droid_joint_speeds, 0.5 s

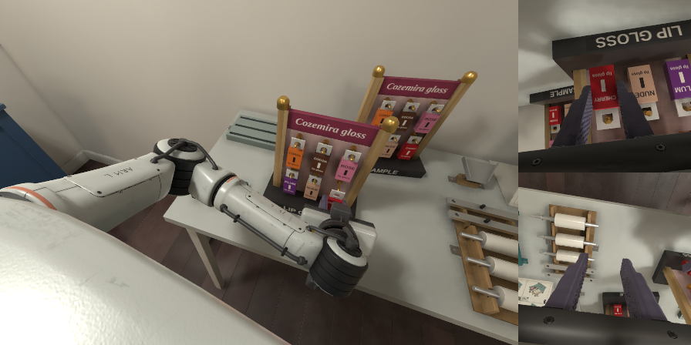R joints 105 69 -77 122 99 -100 46, 406 -289 315, 26 4 -97, -14 99 0, 46. L joints 60 13 -96 109 4 -102 101, 496 22 90, 81 11 -57, -14 99 0, 33. Torso joints 393. Base. Head 28 49. Camera 139 37 559, 58 31 -75, 47 -88 0

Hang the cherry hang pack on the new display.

[0.00, 0.00, 0.00, 0.00, 0.00, 0.00, 0.00, 0.64, 0.02, 0.01, 0.05, -0.11, 0.03, 0.12, -0.05, 0.75, 0.000, 0.000, 0.000, 0.000, 0.00, 0.00]
